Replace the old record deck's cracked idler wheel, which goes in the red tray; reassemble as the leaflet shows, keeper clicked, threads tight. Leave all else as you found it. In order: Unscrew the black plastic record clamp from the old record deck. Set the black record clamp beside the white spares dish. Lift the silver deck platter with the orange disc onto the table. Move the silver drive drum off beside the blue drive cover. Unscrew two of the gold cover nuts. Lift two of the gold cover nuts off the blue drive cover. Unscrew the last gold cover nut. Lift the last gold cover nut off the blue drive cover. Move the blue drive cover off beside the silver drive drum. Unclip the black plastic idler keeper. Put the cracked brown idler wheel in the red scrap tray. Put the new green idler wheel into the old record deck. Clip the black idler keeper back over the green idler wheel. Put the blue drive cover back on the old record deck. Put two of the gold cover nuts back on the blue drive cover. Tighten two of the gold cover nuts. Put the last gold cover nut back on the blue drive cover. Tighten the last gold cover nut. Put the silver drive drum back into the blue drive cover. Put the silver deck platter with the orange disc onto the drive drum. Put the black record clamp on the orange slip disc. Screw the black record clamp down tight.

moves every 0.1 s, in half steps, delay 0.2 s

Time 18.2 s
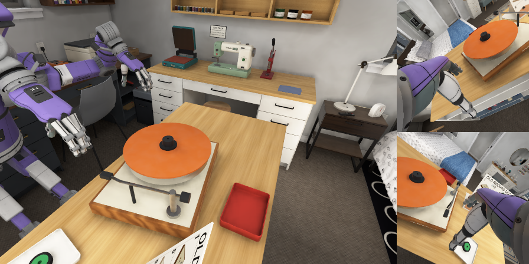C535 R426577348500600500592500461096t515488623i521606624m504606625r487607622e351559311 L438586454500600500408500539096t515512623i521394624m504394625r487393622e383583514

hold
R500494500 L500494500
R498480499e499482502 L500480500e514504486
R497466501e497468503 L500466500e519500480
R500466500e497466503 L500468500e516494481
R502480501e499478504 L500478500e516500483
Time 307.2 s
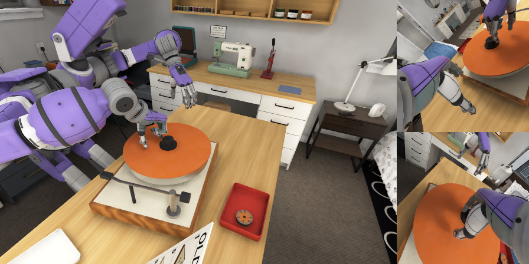C535 R472603385500600500557500582034t515513624i515580625m506544574r490540566e398569327 L487594441500600500435500576090t515506625i521401626m504400625r487400622e460558533

R535500473i499500500
R523500464
R509500456i498495500
R487500452i499493500
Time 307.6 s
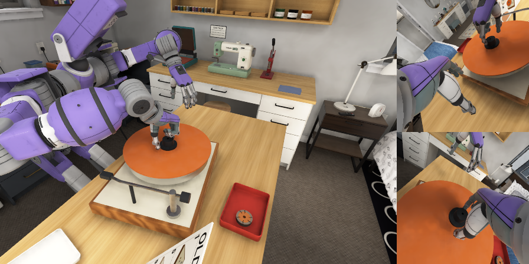C535 R480603381500600500556500583037t515513624i515587625m506544574r490540566e403570329 L487594441500600500435500576090t515506625i521401626m504400625r487400622e460558533

R459500447i500492501
R437502475i502491501
R428500529e448498485
R454500566i501501500e482490497
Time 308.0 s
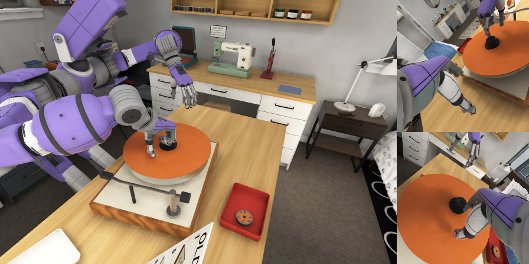C535 R473603373500600500557500582034t515513624i514579626m506544574r490540566e395571326 L487594440500600500435500576090t515506625i521401626m504400625r487400622e460558533

R510500567
R547502543
R555500514i500502500
R543500489
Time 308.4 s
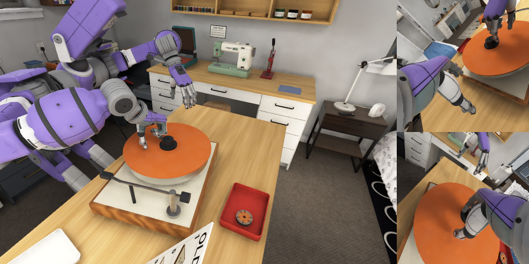C535 R472603385500600500557500582034t515513624i515580626m506544574r490540566e398569327 L487594441500600500435500576090t515506625i521401626m504400625r487400622e460558533

R533500472
R524500462
R512502455i498494499
R489502452i499492499
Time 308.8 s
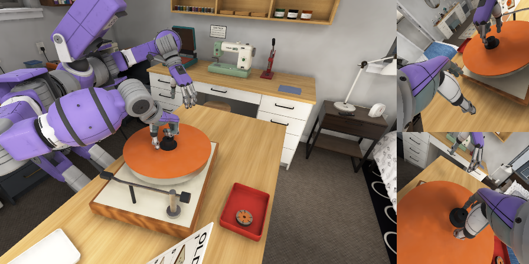C535 R479603381500600500556500583038t515513624i515587626m506544574r490540566e403570329 L487594441500600500435500576090t515506625i521401626m504400625r487400622e460558533

R459500447i500489499e449504477
R438500473i502490500e437502479
R426500528i502493500e448500483
R453500567i501501501e483496495
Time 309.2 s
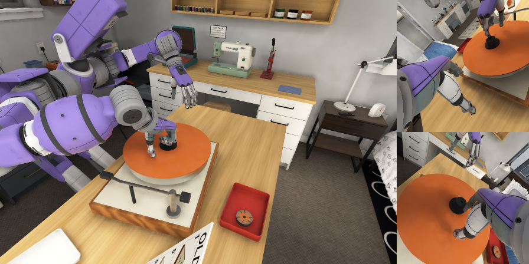C535 R473603373500600500557500582034t515513624i514579624m506544574r490540566e395571326 L487594440500600500435500576090t515506625i521401626m504400625r487400622e460558533

R507500568i500504501e532492511
R547500543e557492519
R558500512e552492521
R541500495
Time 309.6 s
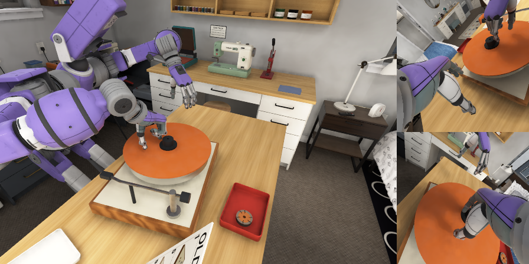C535 R472603385500600500557500582034t515513624i515580626m506544574r490540566e398570327 L487594441500600500435500576090t515506625i521401626m504400625r487400622e460558533

R521500491
hold
hold
Ri499497499
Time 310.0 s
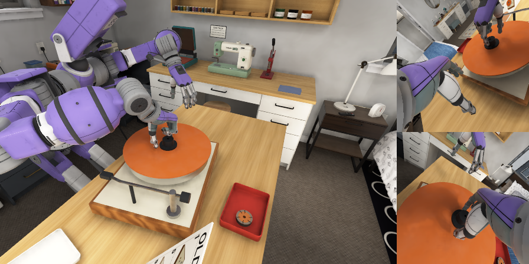C535 R477603385500600500556500583036t515513624i515583626m506544574r490540566e402569329 L487594441500600500435500576090t515506625i521401626m504400625r487400622e460558533

R504500491
R513502479
R518500466i499495500
R509500456i499492500
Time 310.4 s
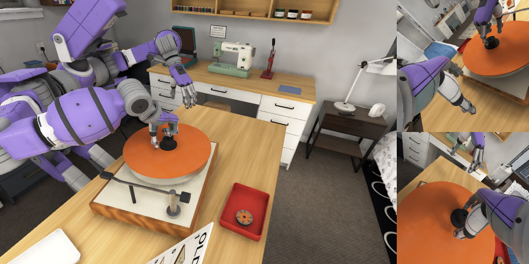C535 R478603383500600500556500583037t515513624i515586625m506544574r490540566e403569329 L487594441500600500435500576090t515506625i521401626m504400625r487400622e460558533

R508502469i500491500
R520502497i501489500
R518502531i501494500
R496508552i501501500
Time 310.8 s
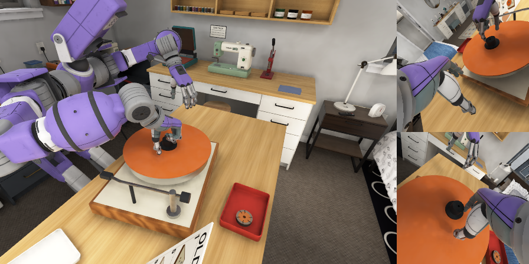C535 R482603378500600500557500582033t515513624i514578625m506544574r490540566e404570330 L486594440500600500435500576090t515506625i521401626m504400625r487400622e460558533

R480508550i501504500
R484504528
hold
hold
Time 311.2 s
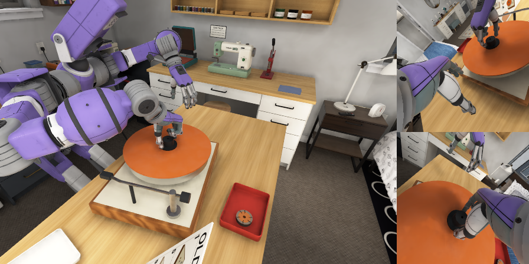C535 R480604387500600500557500582034t515513624i515580625m506544574r490540566e406570331 L486594441500600500435500576090t515506625i521401626m504400625r487400622e460558533

Ri500500501
Rt500505500i500495501
hold
Rt500505500i500495500
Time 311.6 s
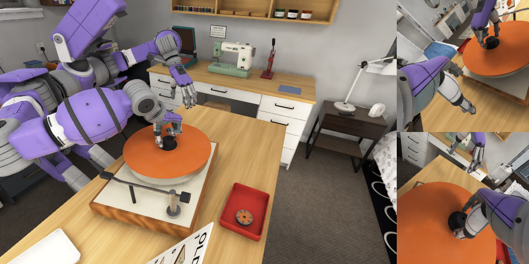C535 R480604387500600500557500582033t515514624i515580626m506544574r490540566e406570331 L487594441500600500435500576090t515506625i521401626m504400625r487400622e460558533

Rt500504500i500494500
Rt500504500i500494500
Ri500494500
Rt500504500i500494500
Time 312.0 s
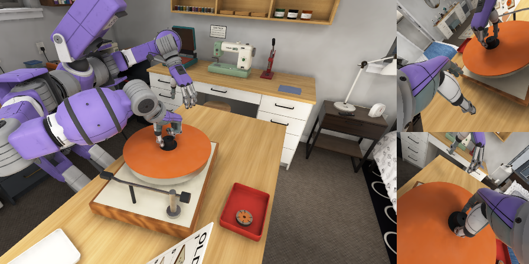C535 R480604387500600500557500582023t515520624i515572626m507544574r490540566e406570331 L487594441500600500435500576090t515506625i521401626m504400625r487400622e460558533

Rt500504500i500498500
Rt500502500i500495499
Rt500510498i501488497m500500498r500500498
Rt501517496i502481494m500500497r500500497
Rt502520495i503479494m500500497r500500497
R500500500500506500500t502520495i503478494m500500497r500500497
R500500500500520500500m500500497r500500497
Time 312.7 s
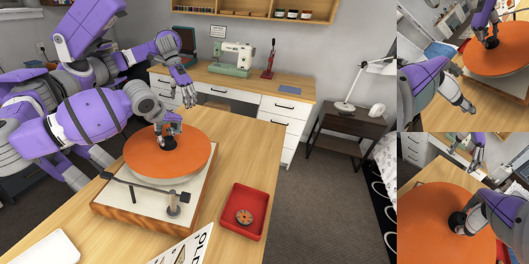C535 R480604387500600500557500583019t515522624i515568625m507544572r490540563e406570331 L487594441500600500435500576090t515506625i521401626m504400625r487400622e460558533

R501500498500532500500m500500497r500500497e481488493
R501500498500536500500t504520495m500500497r500501497
R501500498500532500500
R501500498500524500500t508521495i502479493m500500497r500501498
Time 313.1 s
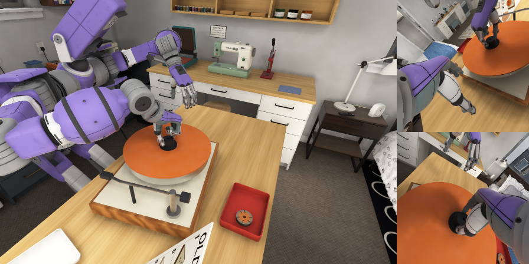C535 R480604387500600500569500573019t512522624i516568626m507544568r490540560e403568330 L487594441500600500435500576090t515506625i521401626m504400625r487400622e460558533

R501500498500494500500
Rt510521495i502480493m500500497r500501498
hold
hold
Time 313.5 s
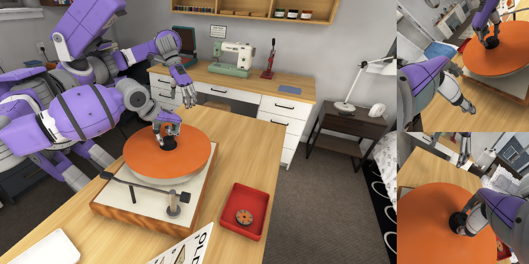C535 R480604388500600500573500568019t512522624i516567626m507544565r490541557e403568329 L487594441500600500435500576090t515506625i521401626m504400625r487400622e460558533

R500500500m500501499r500501499
R500500500500502500500t506515497i501486496
Rt502505499i500496499m500500501
Rt500499500i500501500m500499501r500499501
Rt500499500i500501500
Rt501498500i500502500
Rt501498500i500502500
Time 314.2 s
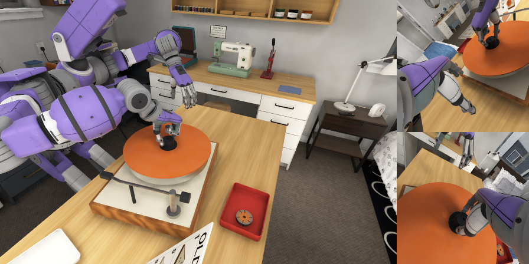C535 R480604387500600500573500568022t512520624i516570626m507544564r490542556e403568329 L487594441500600500435500576090t515506625i521401626m504400625r487400622e460558533

Rt501494500i500507500m500500502r500500502
Rt501492500i499511500m500499506r500499505
Rt502494500i499509500m500499507r500498506
Rt502498500m500500506r500499506
Rm500501505r500500504
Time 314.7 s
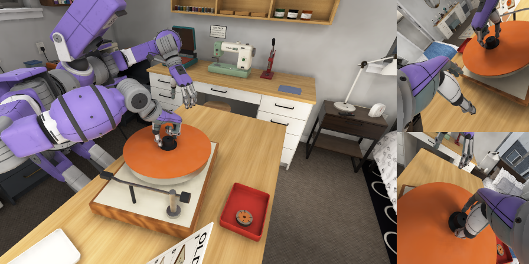C535 R480604387500600500573500568034t513512624i516580626m507543569r490541561e403568329 L487594441500600500435500576090t515506625i521401626m504400625r487400622e460558533

Rr500500503
hold
hold
R500498500
hold
